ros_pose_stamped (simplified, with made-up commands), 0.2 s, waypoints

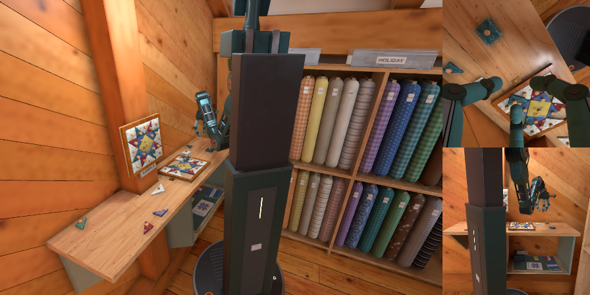R 451 95 168, 0 0 -100, -96 27 0, 42, tips 0 -30 152, 25 15 153, -25 15 153. Base. Camera -746 324 635, 87 -25 -42, -27 -96 1
pose: {position: {x: 0.4505, y: 0.0952, z: 0.1684}, orientation: {x: -0.606, y: 0.796, z: 0.000, w: 0.000}}
gripper: {position: 0.0423}
thumb: {thumb_x: 0.0000, thumb_y: -0.0296, thumb_z: 0.1523}
index: {index_x: 0.0255, index_y: 0.0147, index_z: 0.1526}
middle: {middle_x: -0.0255, middle_y: 0.0147, middle_z: 0.1526}
base: {forward: 0.0000, left: 0.0000, turn_left: 0.000}

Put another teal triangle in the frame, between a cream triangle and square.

pose: {position: {x: 0.4473, y: 0.1110, z: 0.1554}, orientation: {x: -0.606, y: 0.795, z: 0.004, w: 0.000}}
gripper: {position: 0.0363}
thumb: {thumb_x: 0.0000, thumb_y: -0.0276, thumb_z: 0.1523}
index: {index_x: 0.0225, index_y: 0.0127, index_z: 0.1516}
middle: {middle_x: -0.0225, middle_y: 0.0127, middle_z: 0.1516}
base: {forward: 0.0001, left: 0.0000, turn_left: 0.000}
